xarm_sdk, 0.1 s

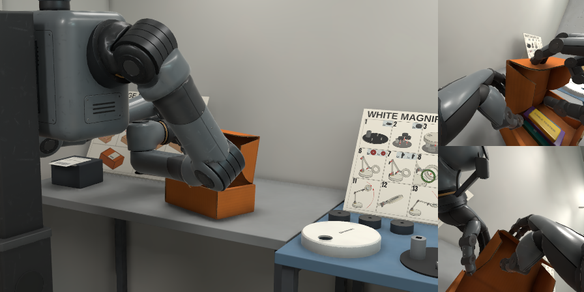R 563 40 185, 78 -14 -61, 60 -9 80, 57, tips 17 14 123, 27 89 122, 6 88 123, -13 40 66. L 608 67 116, -27 -69 -67, -89 45 -10, 55, tips 17 -9 123, 27 -82 124, 6 -79 125, -13 -40 66. Base. Camera -765 -1060 494, 77 60 -19, 62 -79 1
right.set_servo_cartesian([563.1, 40.0, 185.5, 127.3, 0.8, 80.7])
right.set_gripper_position(509)
right.move_thumb(16.5, 14.4, 123.2)
right.move_index(27.5, 88.7, 122.1)
right.move_middle(5.6, 88.1, 123.0)
right.move_ring(-13.1, 40.3, 65.8)
left.set_servo_cartesian([608.2, 67.1, 115.9, -171.4, -47.0, -123.1])
left.set_gripper_position(485)
left.move_thumb(16.8, -9.2, 123.3)
left.move_index(26.8, -82.0, 123.5)
left.move_middle(5.6, -78.9, 124.6)
left.move_ring(-13.1, -40.2, 65.6)
base.move(0.0, 0.0, 0.0)

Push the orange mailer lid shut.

right.set_servo_cartesian([554.9, 40.7, 181.8, 129.8, 1.1, 80.7])
right.set_gripper_position(486)
right.move_thumb(16.7, 14.5, 123.3)
right.move_index(27.5, 85.7, 123.1)
right.move_middle(5.6, 85.1, 123.0)
right.move_ring(-13.2, 40.3, 66.7)
left.set_servo_cartesian([608.0, 74.9, 115.0, -169.3, -42.7, -127.6])
left.set_gripper_position(422)
left.move_thumb(16.8, -15.2, 123.3)
left.move_index(26.8, -78.0, 124.5)
left.move_middle(5.6, -78.5, 124.7)
left.move_ring(-13.2, -40.3, 66.5)
base.move(0.1, 0.0, 0.0)
